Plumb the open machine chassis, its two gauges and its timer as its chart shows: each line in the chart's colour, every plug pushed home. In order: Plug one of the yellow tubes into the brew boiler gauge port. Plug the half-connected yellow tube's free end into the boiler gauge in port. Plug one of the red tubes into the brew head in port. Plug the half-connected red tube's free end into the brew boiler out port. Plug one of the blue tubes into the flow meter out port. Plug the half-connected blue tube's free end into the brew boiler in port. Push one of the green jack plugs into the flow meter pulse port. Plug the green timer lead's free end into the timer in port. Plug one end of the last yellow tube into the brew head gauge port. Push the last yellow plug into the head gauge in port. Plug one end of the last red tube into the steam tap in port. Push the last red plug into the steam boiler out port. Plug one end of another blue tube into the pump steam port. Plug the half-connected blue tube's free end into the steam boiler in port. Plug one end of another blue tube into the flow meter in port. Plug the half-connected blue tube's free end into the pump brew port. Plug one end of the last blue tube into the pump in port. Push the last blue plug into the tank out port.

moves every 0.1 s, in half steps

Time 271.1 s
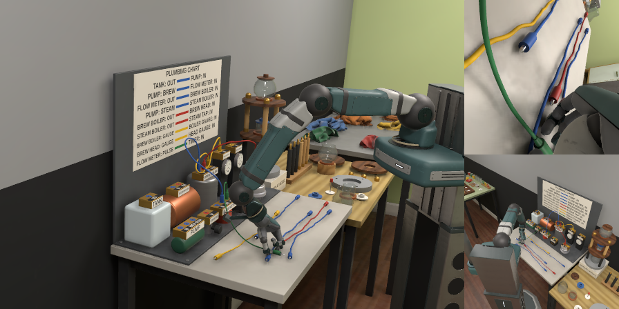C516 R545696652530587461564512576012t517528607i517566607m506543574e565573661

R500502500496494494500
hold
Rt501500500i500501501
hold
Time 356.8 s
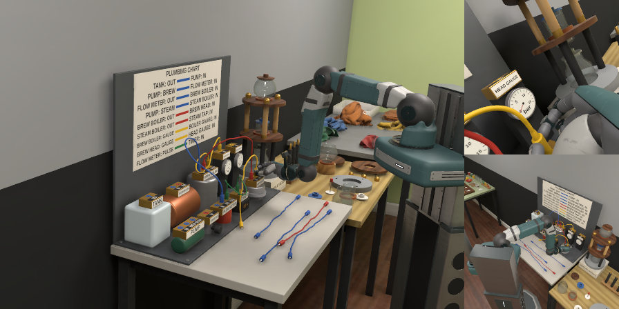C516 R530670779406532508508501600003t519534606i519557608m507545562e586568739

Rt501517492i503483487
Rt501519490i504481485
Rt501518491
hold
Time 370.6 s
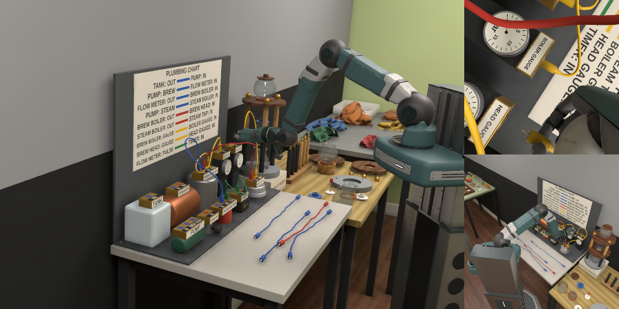C516 R517637797477519595403494477001t518535606i519557607m507545563e588545730

R462502537
R472504528498500499500
R476506523
R480508520500500500500
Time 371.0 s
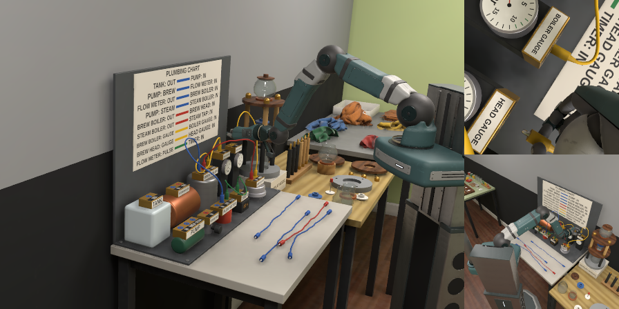C516 R511637804478519596403494478001t518535606i519557607m507545563e587550732

R483512517
R484512515500500500500
R487510512
R492504505
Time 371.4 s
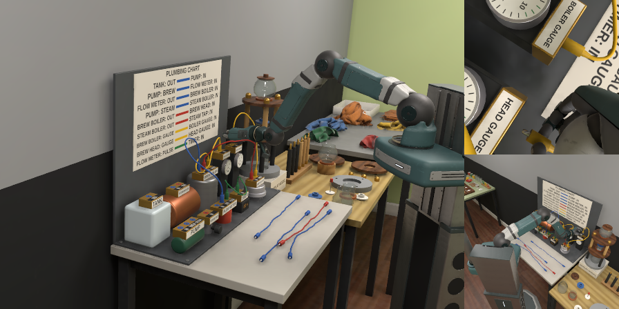C516 R507640808478519596402494479001t518535606i519557607m507545563e586554733

R497502501
hold
hold
hold
R499506497t504525483i506476482
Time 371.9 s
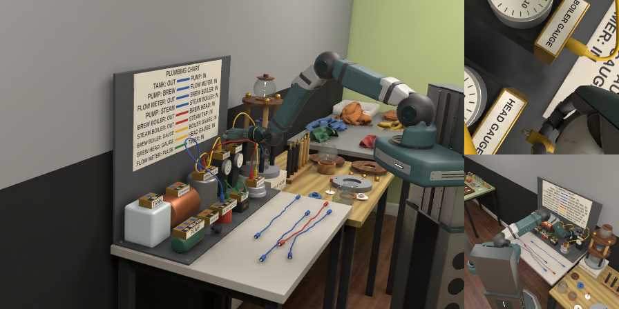C516 R507640808478519596402494479001t518535606i519557607m507545563e585555733

R499510497t504526482i506475481
R499512497501500498500t504526481
R500508500i506475480
R500506500
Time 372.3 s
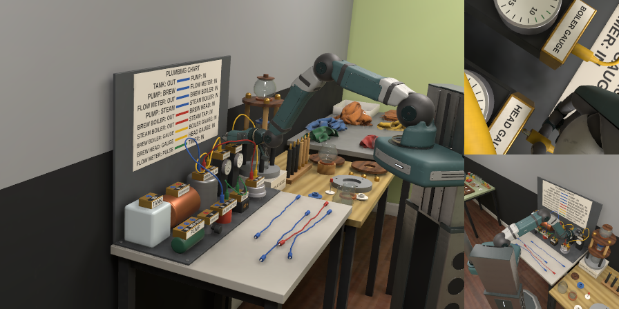C516 R507642808478519596402495478000t518536606i519557608m507545563e585556733

hold
hold
hold
R501500498503500499500
R501504498505500498500
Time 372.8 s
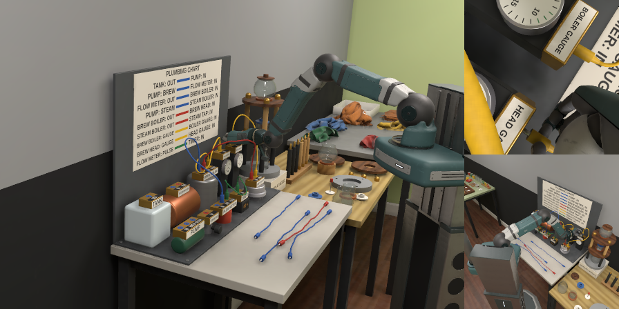C516 R507642808478518596403496478000t518536606i519557608m507545563e585557733

R500508500
R500510500
R504512501
R504516500
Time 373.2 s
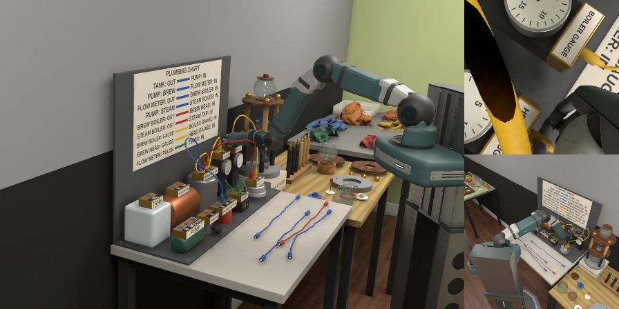C516 R507644808478517596403496478000t518536605i518557608m507545563e585558733

R506520500
R506522500
hold
R504520500
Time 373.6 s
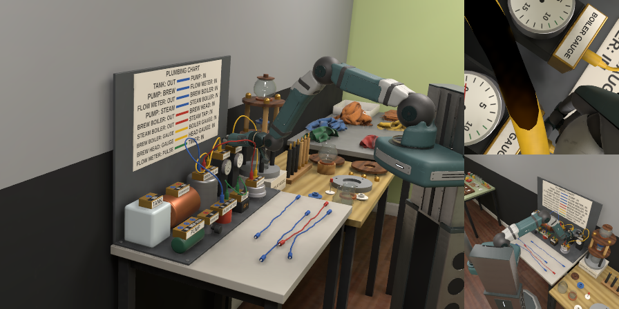C516 R507644808478517596403496478000t517536605i518557608m507545563e584559734

hold
hold
R504524500
R506532500
R506536500
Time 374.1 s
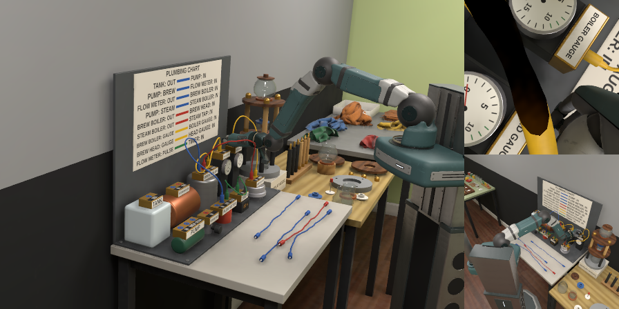C516 R507645808478516596402495478000t516537605i518558608m507545563e584560734

R506538500
R506536500
hold
hold
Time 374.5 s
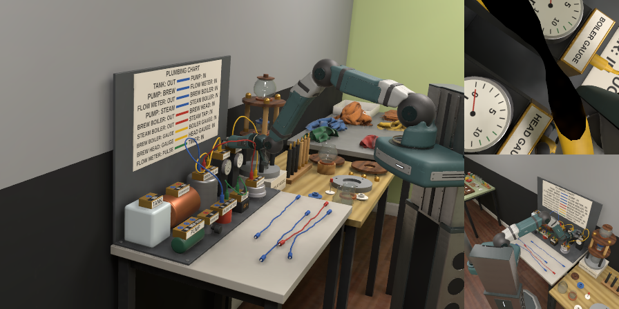C516 R507647808478516596402495478000t514538604i518558608m507545563e584562734

R503516499
R501506498
R499500497
R496494499
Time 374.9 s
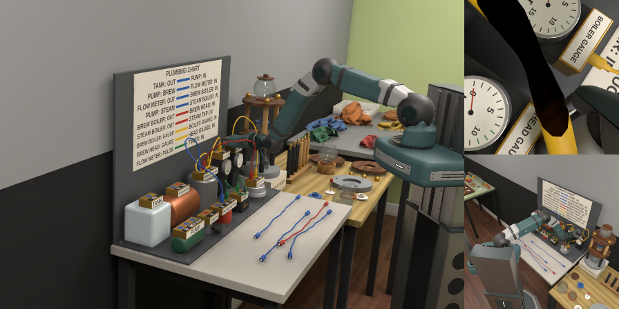C516 R507646808478518596402496478000t516537605i518558608m507545563e584560734

R496494499
hold
R498496499502500501500
hold
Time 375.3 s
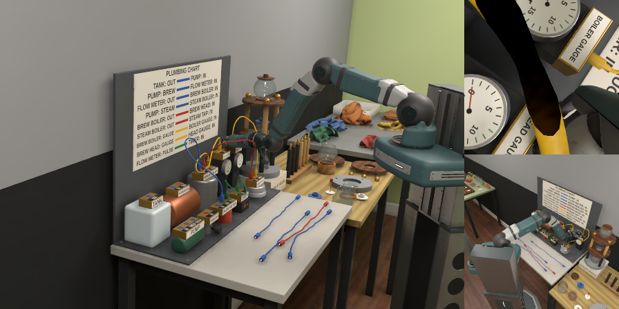C516 R507646808478517596403497478000t517536605i519557608m507545563e584560734

Rt503520488i504479486
Rt501507496i501492496
Rt500499500i500501500
Rt500497500i500503500
Rt500495500i500504500
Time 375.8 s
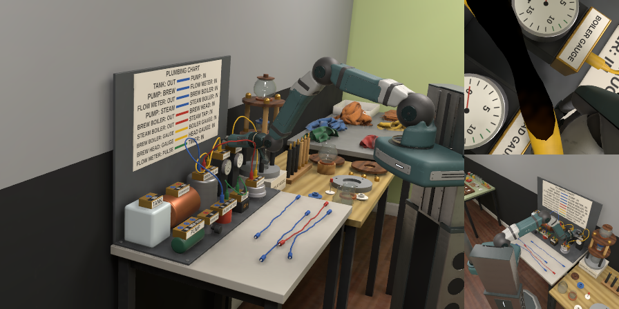C516 R507645808478517596403497478004t517533606i519560609m507545563e584560734

Rt500490501i499509499m500499505
Rt500490502m500498507
Rt500496500i499504499m500498507
Rt500501500m500500506
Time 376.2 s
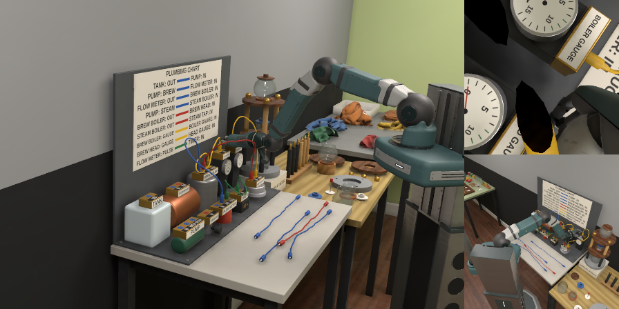C516 R507645808478517596403497478016t517525607i517567608m507542570e584560734

Rm500501504
R501500496m500501503
R503498486500498500500
R507496475
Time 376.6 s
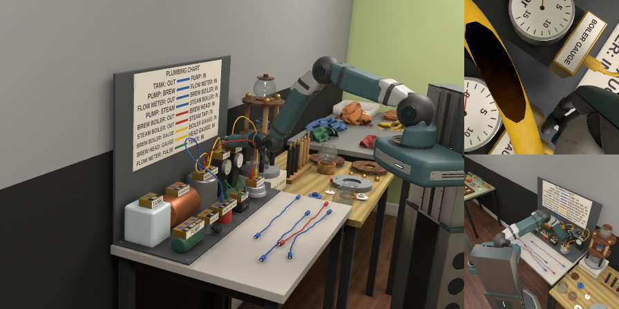C516 R507645806477517596403497477014t517526607i517567607m507544574e584559733

R514494469500498500500
R524494466500498500500
R537494460
R550492453
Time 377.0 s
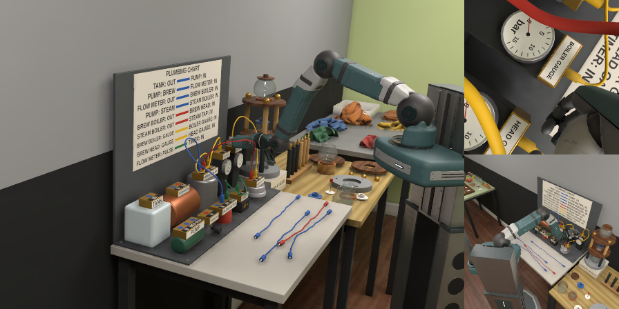C516 R513644798476517595403497476014t517526607i517567607m507544574e585554731

R567492442
R579492434500500500500
R583490429
R584490427500498500500
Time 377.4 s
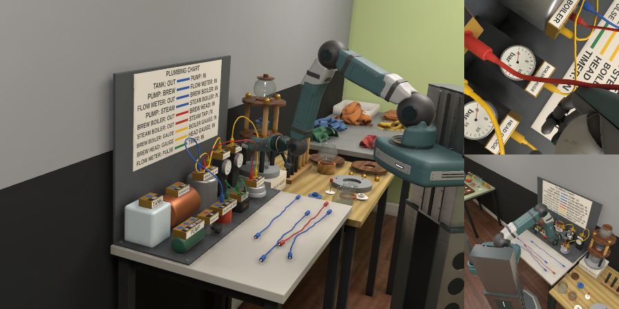C516 R528642784475517595403497475014t517526607i517567607m507544574e587545729

R584490427
R585492430
R580494426490500503500
R570498422478500507500
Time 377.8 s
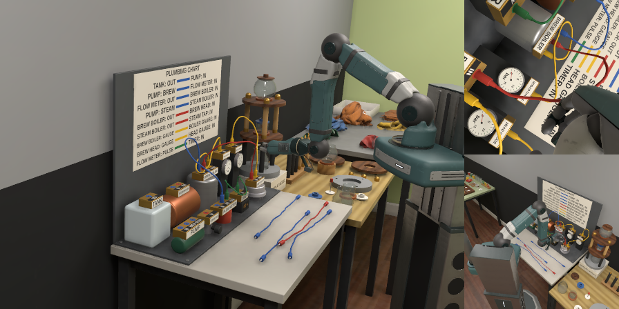C516 R545641768473522594404494474014t517526607i517567607m507544574e589539726

R549502427462502509500
R529508434451504511500
R515512444444506513500
R507514449442508512500
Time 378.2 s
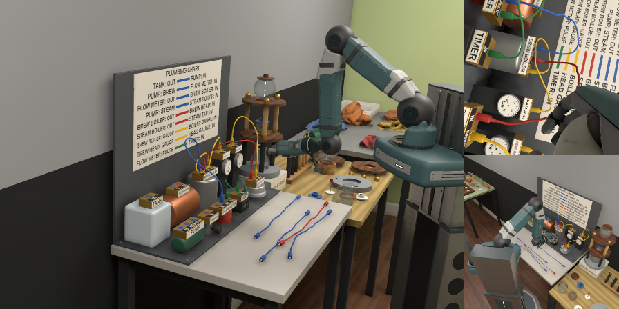C516 R551643754473550582404478482014t517526607i517567607m507544574e590532721

R503514452443510510500
R503514452443512508500
R501514451443514508500
R501514451444516506500
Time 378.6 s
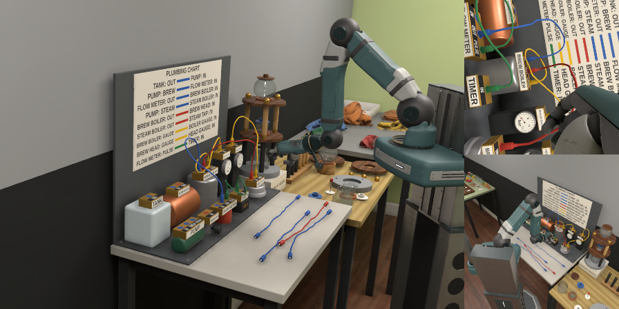C516 R551647743475577558405468502014t517526607i517567607m507544574e593526716

R501516451445518505500
R501516451445520505500
R501516451447524505500
R501516451447526503500
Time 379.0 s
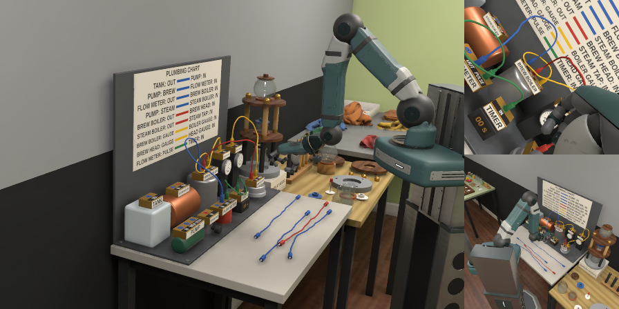C516 R552651732479593528409470529014t517526607i517567607m507544574e594522711

R502518449449526500500
R502518449449528498500
R501518451451528499500
R502518456456528498500
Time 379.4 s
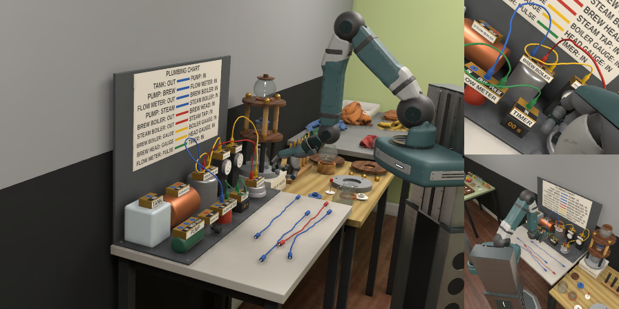C516 R552655721482598498417486554014t517526607i517567607m507544574e594520707

R502516462465524497500
R501514468472520496500
R500510477480514497500
R500506483488510498500
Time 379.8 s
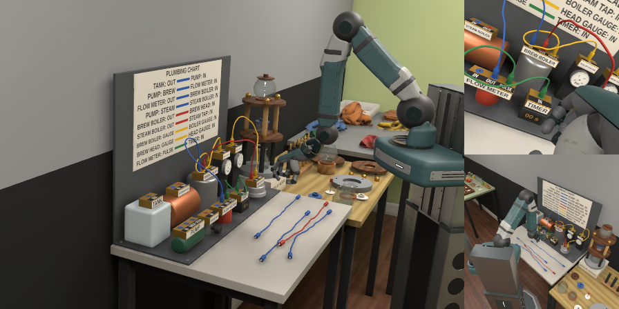C516 R553658715483597482425499566014t517526607i517567607m507544574e593520705

R501502492494504500500
hold
R500500500500500500500
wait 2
B500500505
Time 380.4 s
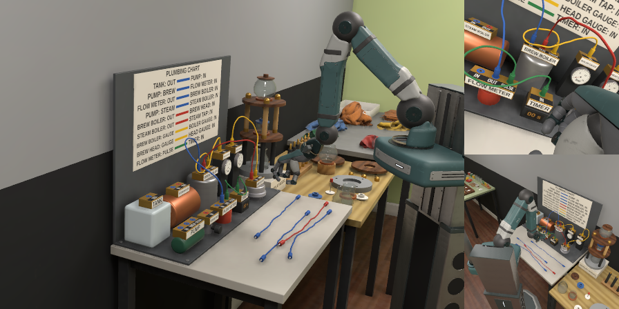C516 R553658714482597481426500567014t517526607i517567607m507544574e592521705

B500500515
B500500527
R501500498 B500500537
B500500547
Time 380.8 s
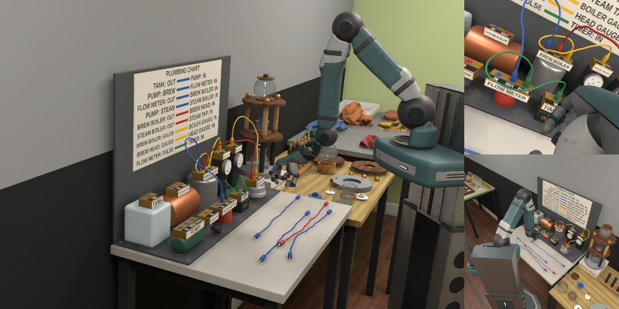C516 R551658705484597479421500561014t517526607i517567607m507544574e591521700

B500500556
B500500564
R499500497 B500500570
B500500576
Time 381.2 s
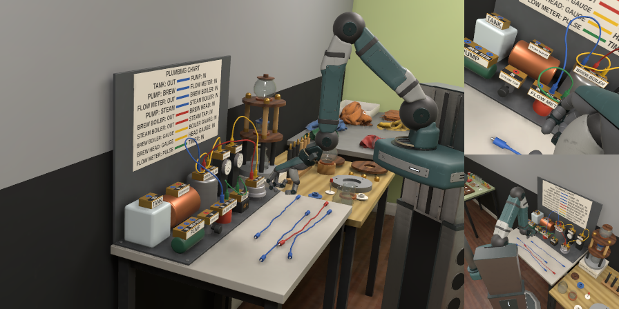C516 R549658683488597477410500545014t517526607i517567607m507544574e590521687

B500500580
B500500583
B500500584
B500500584
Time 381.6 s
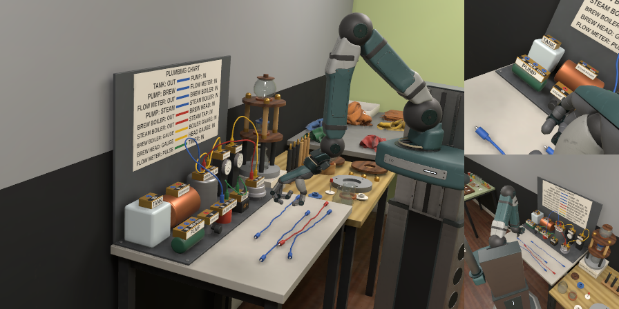C516 R552658656494597475402500522014t517526607i517567607m507544574e591521670

B500500581
B500500578
B500500574
B500500568
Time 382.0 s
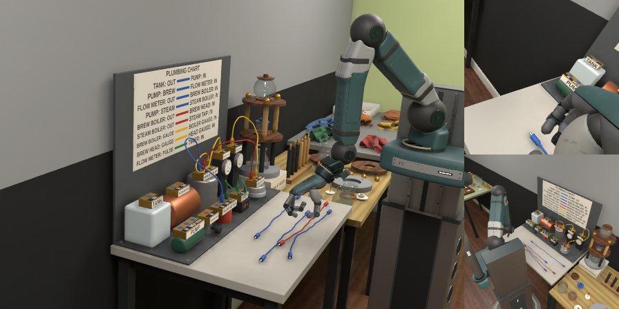C516 R561658633500597474400500500014t517526607i517567607m507544574e596521654

B500500560
B500500551
R499500502 B500500541
B500500531
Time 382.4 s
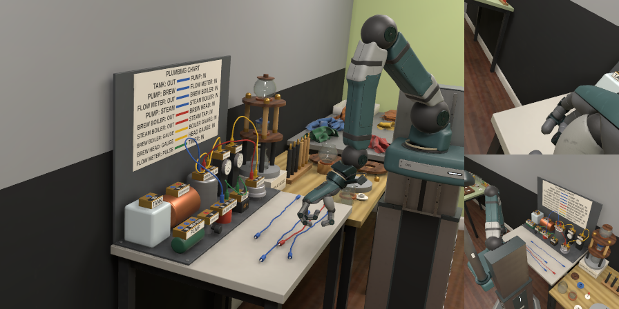C516 R569658619503597474401500486014t517526607i517567607m507544574e602521644

B500500521
B500500510
R500500500 B506500502
B518500499
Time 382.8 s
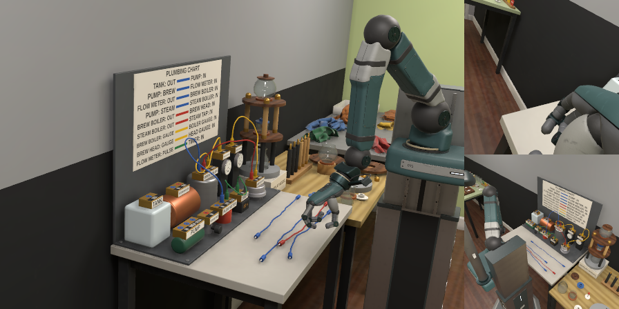C516 R571658616504597474401500483014t517526607i517567607m507544574e603521641

B534500499
R498502495 B548500500
B557500500
B560500500
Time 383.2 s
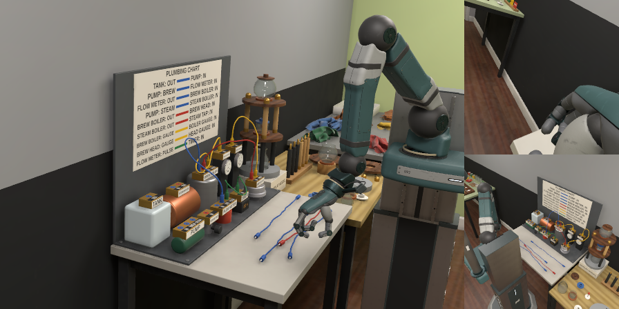C516 R562658597504597474401500483014t517526607i517567607m507544574e596521625

B559500500
B554500500
B543500500
B529500500
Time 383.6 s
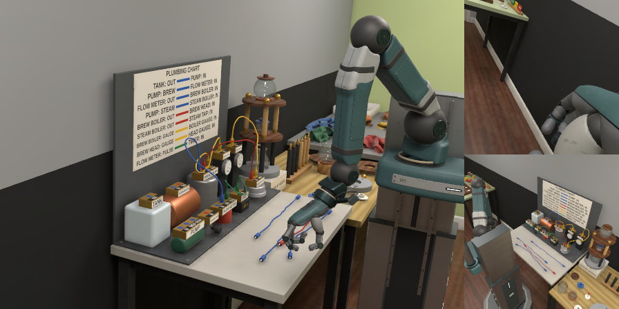C516 R554658578504597475401500483014t517526607i517567607m507544574e586520605

B513500500
B503500496
R501498503 B499500487
B499500475
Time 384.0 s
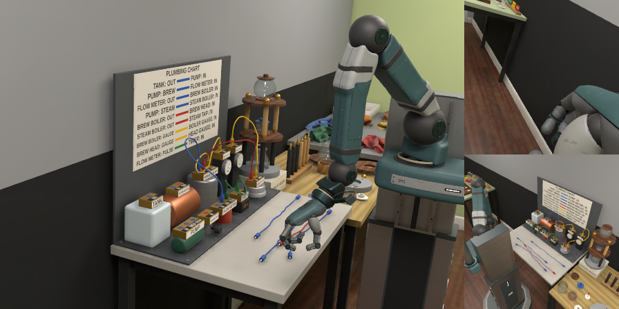C516 R552658579503597474401500486014t517526607i517567607m507544574e585520603

B500500463
B500500454
R499500502 B500500445
B500500437
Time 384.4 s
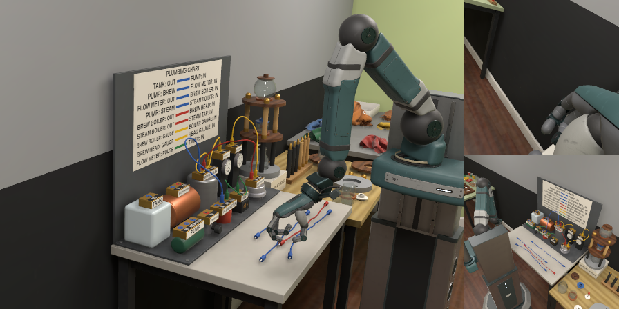C516 R543658593500597474400500500014t517526607i517567607m507544574e580520611

R499500502 B500500429
B500500424
B500500420
B500500418
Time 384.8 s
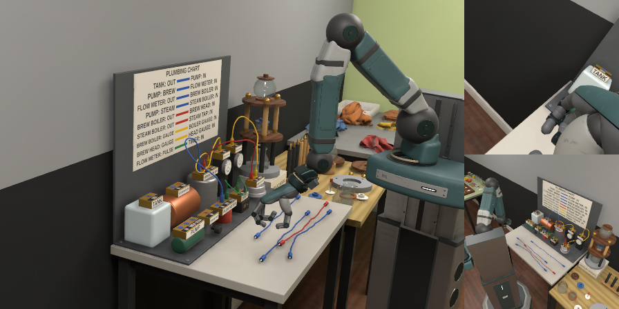C516 R534658616494597475402500522014t517526607i517567607m507544574e574521626

B500500416
R499500502 B500500417
B500500418
B500500422
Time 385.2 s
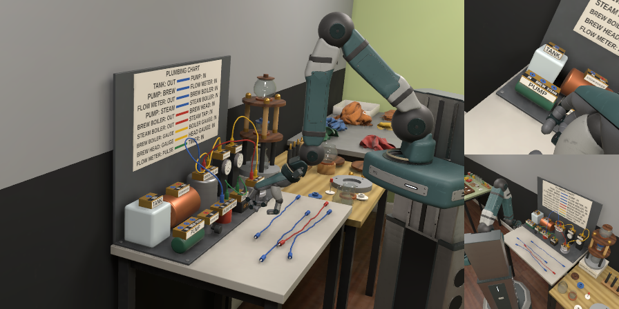C516 R531658643488597477410500544014t517526607i517567607m507544574e572520643

B500500427
B500500433
B500500441
R501500498 B500500450
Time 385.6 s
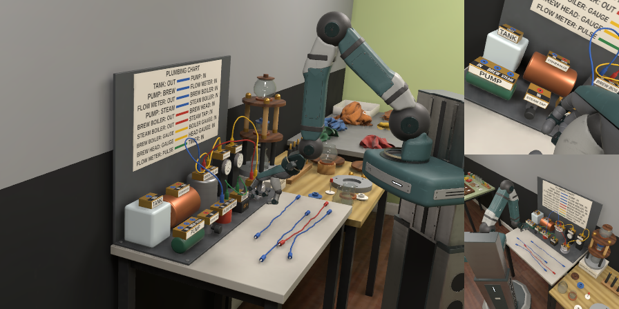C516 R533658665484597480420500560014t517526607i517567607m507544574e573521657

B500500459
B500500469
B500500480
B500500491
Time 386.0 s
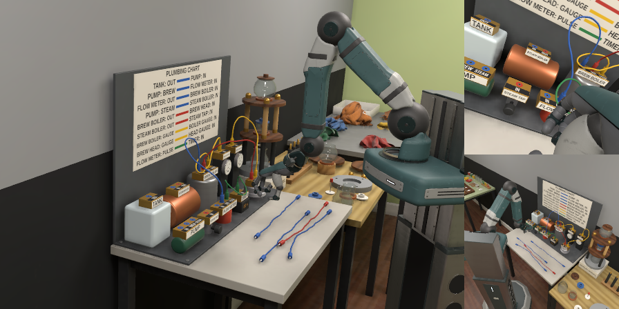C516 R534658673483597481425500566014t517526607i517567607m507544574e574521664

R501500498
hold
R500500500
hold
hold
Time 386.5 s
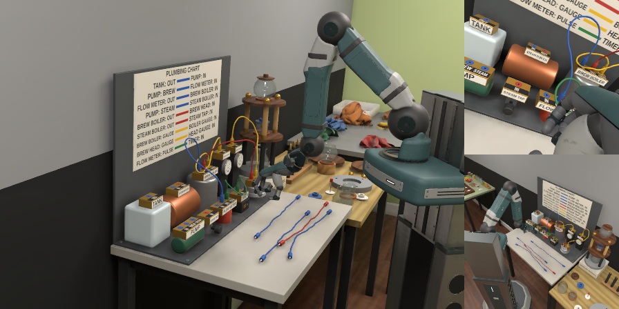C516 R535658673483597481425500566014t517526607i517567607m507544574e574521664

R509512499
R520526499503498499500
R534546500503498497500
R544562502504498495500
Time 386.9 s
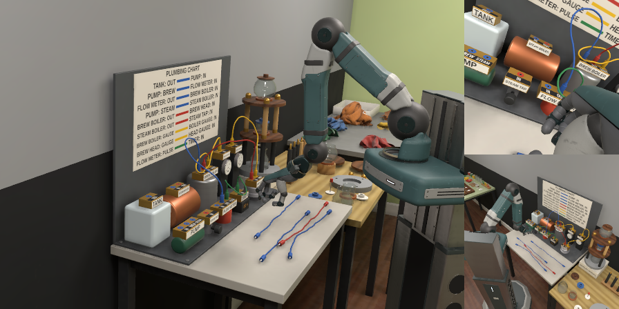C516 R540665673484597482425500566014t517526607i517567607m507544574e571525666

R553574501504498495500
R558578501506498496500
R553576501506498496500
R542568501504498495500
